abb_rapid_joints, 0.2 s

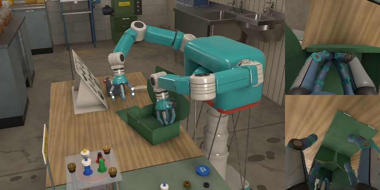R joints 102 53 -102 89 -57 56 54, 521 -150 105, 0 32 -95, -98 17 5, 86, tips 0 -50 124, 49 0 123, 0 49 123, -50 0 123. L joints 93 40 -86 107 -86 95 142, 396 148 73, -5 30 -95, 55 80 22, 6, tips 0 9 124, 9 0 123, 0 -10 123, -9 0 123. Torso joints 375. Base. Camera 911 1197 777, -32 -85 -43, -93 37 -3
T_ROB_R: MoveAbsJ [102.1,52.8,-101.8,88.5,-57.2,56.5,54.1], vmax, fine, tool0;
T_ROB_R: g_MoveTo 85.8;
T_ROB_R: Set_thumb [0.0,-49.8,123.5];
T_ROB_R: Set_index [49.3,0.0,123.3];
T_ROB_R: Set_middle [0.0,49.5,123.0];
T_ROB_R: Set_ring [-49.6,0.0,123.4];
T_ROB_L: MoveAbsJ [93.1,39.8,-85.9,106.7,-85.5,94.8,141.6], vmax, fine, tool0;
T_ROB_L: g_MoveTo 5.7;
T_ROB_L: Set_thumb [0.0,9.3,123.7];
T_ROB_L: Set_index [8.8,0.0,122.6];
T_ROB_L: Set_middle [0.0,-9.8,123.5];
T_ROB_L: Set_ring [-9.3,0.0,123.5];
Set_torso [375.3];
Set_base [0.0,0.0,0.0];

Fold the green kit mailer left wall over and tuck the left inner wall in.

T_ROB_R: MoveAbsJ [98.6,56.3,-98.3,89.9,-54.8,56.0,45.0], vmax, fine, tool0;
T_ROB_R: g_MoveTo 86.2;
T_ROB_R: Set_thumb [0.0,-50.0,123.5];
T_ROB_R: Set_index [49.7,0.0,123.3];
T_ROB_R: Set_middle [0.0,49.8,123.0];
T_ROB_R: Set_ring [-49.9,0.0,123.4];
T_ROB_L: MoveAbsJ [92.3,43.4,-86.1,110.1,-86.1,94.4,141.3], vmax, fine, tool0;
T_ROB_L: g_MoveTo 5.4;
T_ROB_L: Set_thumb [0.0,9.7,123.3];
T_ROB_L: Set_index [9.2,0.0,122.8];
T_ROB_L: Set_middle [0.0,-9.7,123.2];
T_ROB_L: Set_ring [-9.4,0.0,123.1];
Set_base [0.1,0.0,0.0];
